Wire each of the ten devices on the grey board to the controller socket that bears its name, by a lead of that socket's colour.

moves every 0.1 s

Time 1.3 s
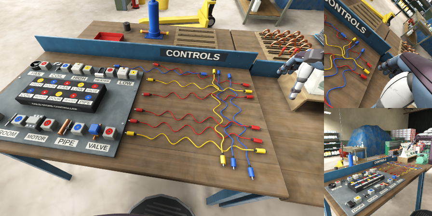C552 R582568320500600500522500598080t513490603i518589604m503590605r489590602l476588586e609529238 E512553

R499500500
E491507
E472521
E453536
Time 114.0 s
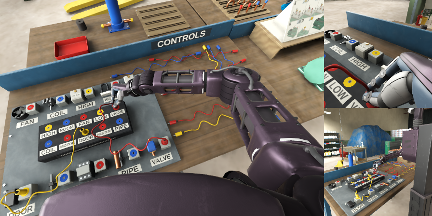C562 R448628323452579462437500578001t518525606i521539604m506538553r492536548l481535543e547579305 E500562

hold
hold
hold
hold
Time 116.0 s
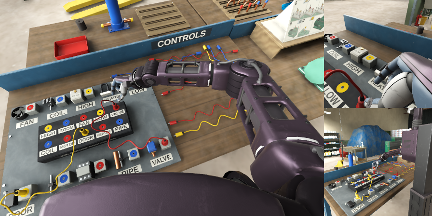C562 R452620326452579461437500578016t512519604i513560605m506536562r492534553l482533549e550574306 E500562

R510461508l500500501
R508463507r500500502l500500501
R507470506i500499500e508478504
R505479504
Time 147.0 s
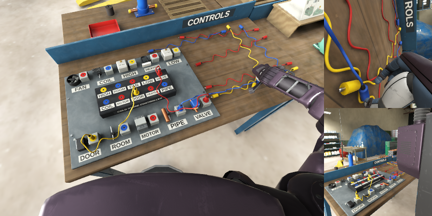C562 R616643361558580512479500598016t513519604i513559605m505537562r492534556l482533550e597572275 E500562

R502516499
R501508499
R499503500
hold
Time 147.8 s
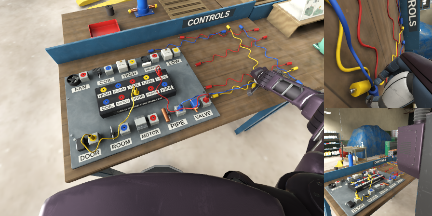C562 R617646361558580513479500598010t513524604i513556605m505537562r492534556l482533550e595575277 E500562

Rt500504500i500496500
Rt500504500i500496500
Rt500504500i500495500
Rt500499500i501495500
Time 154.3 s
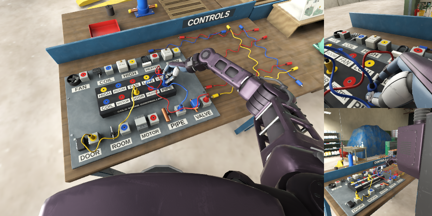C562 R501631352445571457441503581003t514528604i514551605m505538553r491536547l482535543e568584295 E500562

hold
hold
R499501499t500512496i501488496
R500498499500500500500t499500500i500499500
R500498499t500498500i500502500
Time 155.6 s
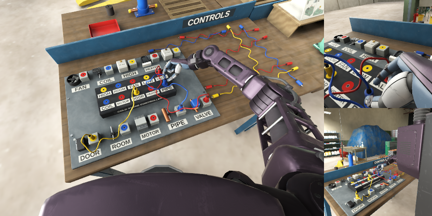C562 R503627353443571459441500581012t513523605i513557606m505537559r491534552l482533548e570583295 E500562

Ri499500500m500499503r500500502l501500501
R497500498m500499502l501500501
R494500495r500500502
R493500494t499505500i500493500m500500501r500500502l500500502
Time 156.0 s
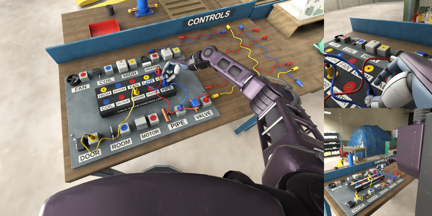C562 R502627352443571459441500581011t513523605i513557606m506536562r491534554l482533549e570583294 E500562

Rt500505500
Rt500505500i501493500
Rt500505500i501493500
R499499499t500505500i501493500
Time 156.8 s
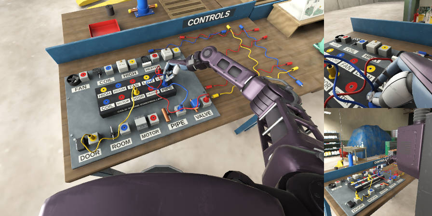C562 R501627352443571459441500581000t513529604i514546605m506536561r491534555l482533549e570583294 E500562

R498501500i501494499r500500497l501500498
R498502500m500500497l500500498
Ri501491497r500500498
Rt500508498i501490497m500500498r500500498l500500498
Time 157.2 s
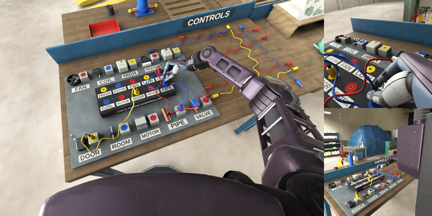C562 R501627352443571459441500581000t513530605i514545606m506537558r492534552l482533547e570584295 E500562

Rt500509497i501489496m500500498r500500498
Rt500511496i502489496m500500497r500500498l501501498
R500503499t500513496i502486495r500500498
R500506499m500500498r500501498l500501498
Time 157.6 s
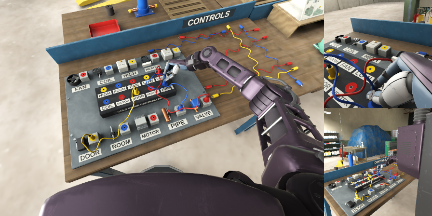C562 R501627353443571459441500581000t513530605i514545606m506537555r492534550l482534545e570584295 E500562

R500509499m500501498
R500511499r500501498
R501512499
hold
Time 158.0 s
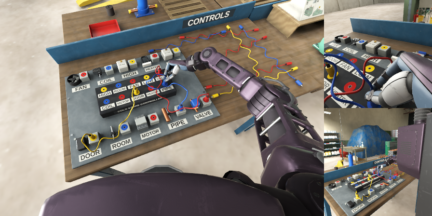C562 R501628353443571459441499581000t515528605i514543605m506538553r492535548l482534544e569584295 E500562

R500510498
hold
hold
hold
R500502499t499513496i502491497r500501500
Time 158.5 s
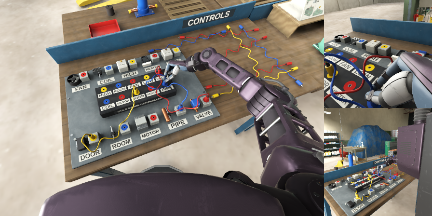C562 R501629353443571459441499581000t515528605i514543605m506538553r492535548l482534544e569585295 E500562

R499499499500500500500t498504498i500501499m500499504r500500502l500500501
R499498500t498495499i499512500m500500505r500499505l500499505
R500497500t499491499i498518500m500498507r500499504l500499504
R504491503t499490499i499517498m500500506
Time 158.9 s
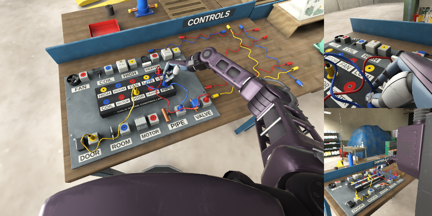C562 R501628353442571459441499581006t513525605i513551606m506537558r492534552l482533547e569584294 E500562

R508483506t499494500i499509499m500500502r500500502l500500501
R511473508i500502500m500500502l500500501e508483505
R512465508m500500501r500500502
R511462507r500500502l500500501
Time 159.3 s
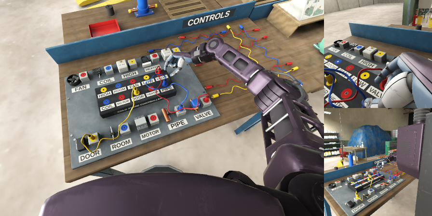C562 R506618356442571459441499581016t512519605i513560605m506536562r492534553l482533548e572579296 E500562

R509464506i500499500
R507471505l501500502
R506479504r500500501
R502489502
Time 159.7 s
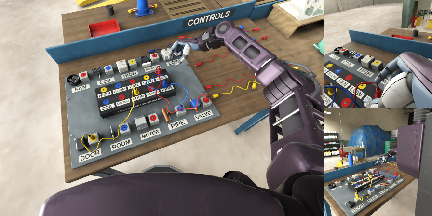C562 R509606358443571459441499581016t512519605i513559605m506536562r492534555l482533550e575573297 E500562

R500496500
hold
hold
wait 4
B502498501
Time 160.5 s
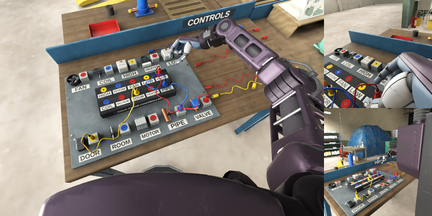C562 R509605359443571459441499581016t512519605i513559605m506536562r492534556l482533550e575572297 E500562

B506492506
R499500499 B513483512
B520474519
B527466524
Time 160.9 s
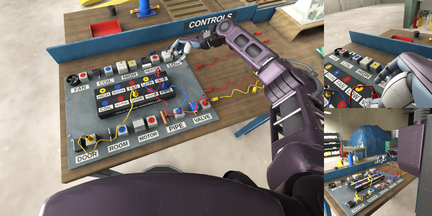C562 R510605359443571459441499581016t512519605i513559605m506536562r492534556l482533550e576573298 E500562

B533460529
B538454533
B541450536
B543448538
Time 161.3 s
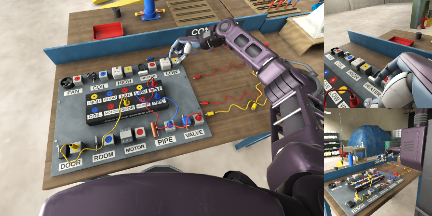C562 R510605358443571459441499581016t512519605i513559605m506536562r492534556l482533550e575573297 E500562

B544447540
B544447540
B543448538
B540452535
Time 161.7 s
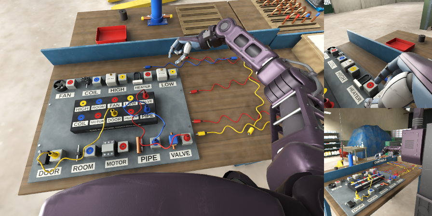C562 R509605358443571459441499581016t512519605i513559605m506536562r492534556l482533550e574572297 E500562

B535457531
B531462528
B525468523
B518477517
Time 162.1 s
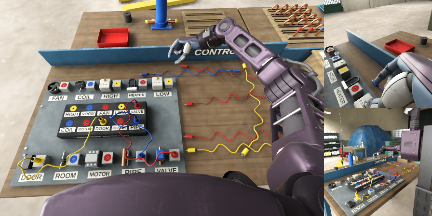C562 R509605358443571459441499581016t512519605i513559605m506536562r492534556l482533550e574572297 E500562

B511486510
B505494504
hold
hold
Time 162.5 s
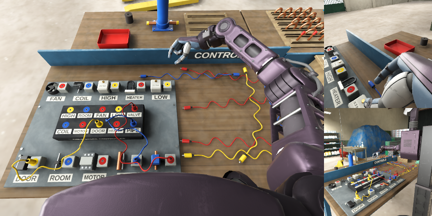C562 R509605358443571459441499581016t512519605i513559605m506536562r492534556l482533550e575572297 E500562

hold
hold
R509499499
R519497496500500499500
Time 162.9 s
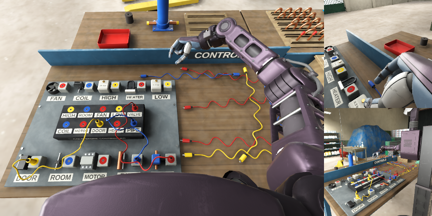C562 R510605358442571459441499581016t512519605i513559605m506536562r492534556l482533550e575572297 E500562

R532496494500503495500
R542496492500506489500
R553496491501509483500
R561497490501512478500
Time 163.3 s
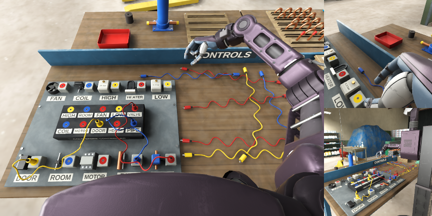C562 R528604356450579463448507585016t512519605i513559605m506536562r492534556l482533550e586568290 E500562

R564497490502514474500e534472474
R565497490503515471500e530471474
R565497489505515469500
R564498489507515468500
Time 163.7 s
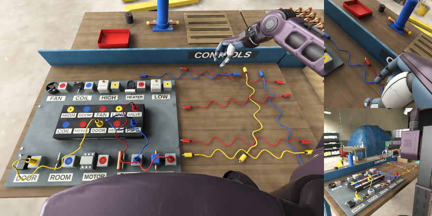C562 R556604352478594475473519594016t512519605i513559605m506536562r492534556l482533550e599557280 E500562

R564499489508513467500
R565499490509511467500
R565500490510508468500
R566501490510505468500
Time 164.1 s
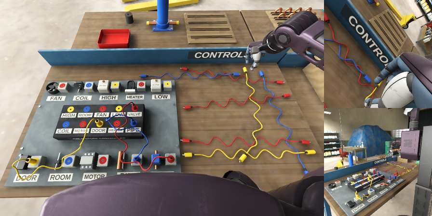C562 R585604348520597488497513599016t512519605i513559605m506536562r492534556l482533550e605553269 E500562

R566501489509501469500
R566502489509498471500
R565507490508495474500
R563514490506494477500
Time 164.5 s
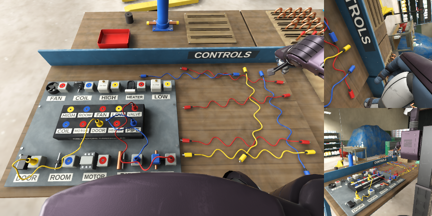C562 R614605344557582500498501600016t512519605i513559605m506536562r492534556l482533550e610553258 E500562

R557525491504493481500
R549536492503492483500e501507494
R536547494501492486500e497512504
R525551496500492489500
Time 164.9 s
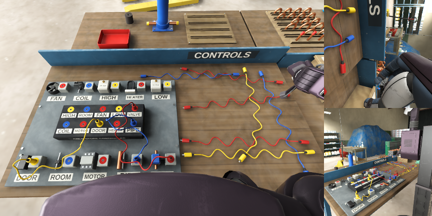C562 R635618341575566510488499599016t512519605i513559605m506536562r492534556l482533550e610557255 E500562

R515548498500494493500
R508539498500497496500
R503526499
R501516499
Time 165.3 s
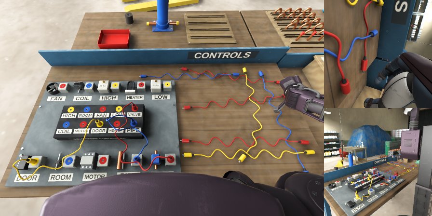C562 R640635340579560514482500598016t512519605i513559605m506536562r492534556l482533550e607565259 E500562

R500507499
hold
hold
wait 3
R499498501
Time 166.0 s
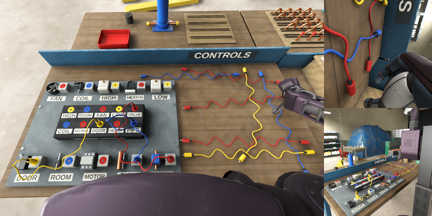C562 R641637340579560514483500598016t512519605i513559605m506536562r492534556l482533550e607566259 E500562

hold
hold
hold
R501507500500499501500
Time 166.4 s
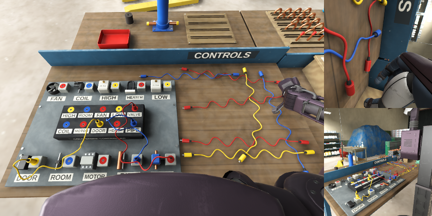C562 R641637340578560514482500598016t512519605i513559605m506536562r492534556l482533550e607566260 E500562

R503515500500499502500
R504520500499499502500
R503520500499499502500
R503517500
